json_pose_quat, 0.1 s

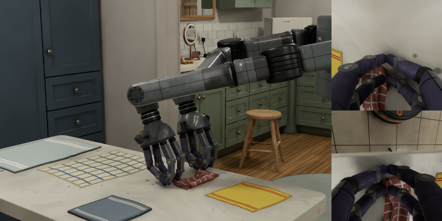R 598 169 765, -25 24 -94, -69 64 34, 0, tips 22 -6 178, 22 9 178, -22 10 177, -22 -9 177. L 724 291 764, -27 26 -93, 68 -63 -37, 0, tips 22 6 177, 22 -8 178, -22 -11 177, -22 9 177. Camera 859 1750 1256, -8 -98 -19, -100 9 -1
{"right": {"position": [0.598, 0.169, 0.765], "rotation": [0.069, 0.393, -0.903, -0.161], "gripper": 0.000, "thumb": [0.022, -0.006, 0.178], "index": [0.022, 0.009, 0.178], "middle": [-0.022, 0.010, 0.177], "ring": [-0.022, -0.009, 0.177]}, "left": {"position": [0.724, 0.291, 0.764], "rotation": [0.174, -0.901, -0.391, 0.074], "gripper": 0.000, "thumb": [0.022, 0.006, 0.177], "index": [0.022, -0.008, 0.178], "middle": [-0.022, -0.011, 0.177], "ring": [-0.022, 0.009, 0.177]}}

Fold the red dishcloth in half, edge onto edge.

{"right": {"position": [0.598, 0.168, 0.769], "gripper": 0.028, "thumb": [0.022, -0.028, 0.176], "index": [0.022, 0.035, 0.177], "middle": [-0.022, 0.035, 0.176], "ring": [-0.022, -0.035, 0.177]}, "left": {"position": [0.725, 0.290, 0.768], "gripper": 0.031, "thumb": [0.022, 0.033, 0.177], "index": [0.022, -0.034, 0.177], "middle": [-0.022, -0.036, 0.177], "ring": [-0.022, 0.035, 0.177]}}
